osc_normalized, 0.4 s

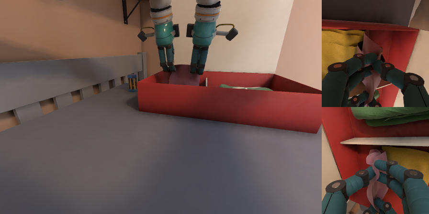R 681 -41 905, 42 2 -91, -89 18 -41, 0, tips 0 -6 143, 12 6 145, -12 7 145. L 702 49 907, 41 -15 -90, 90 -10 43, 0, tips 0 4 142, 12 -6 145, -12 -6 145. Base. Head 8 22. Camera 190 13 964, 92 13 -37, 14 -99 0

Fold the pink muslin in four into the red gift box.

[-0.133, 0.018, -0.120, 0.023, 0.145, 0.016, 1.00, 0.000, 0.000, 0.000, 0.000, 0.000, 0.000, 0.000, 0.000, 0.000, -0.137, 0.024, -0.132, 0.022, 0.143, -0.010, 0.99, 0.000, 0.000, 0.000, 0.000, 0.000, 0.000, 0.000, 0.000, 0.000, 0.000, 0.000, 0.000, 0.000, 0.000]
